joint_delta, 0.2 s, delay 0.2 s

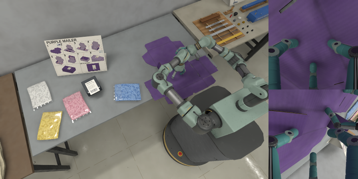R joints 61 33 -50 85 -110 81 119, 596 -70 862, 17 75 -64, 14 62 77, 73, tips 0 -45 147, 38 22 147, -39 22 146. L joints 89 16 -92 91 -124 106 41, 498 23 818, -1 0 -100, 100 -2 -1, 72, tips 0 44 147, 39 -23 147, -38 -22 147. Torso joints 248. Base. Camera 26 657 1978, 39 -20 -90, -46 -89 0

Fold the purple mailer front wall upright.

R430604632503660516395500t500501499i500500501m500500500 L484500494501487486509499t500500499i496501501m497499501 B500500500
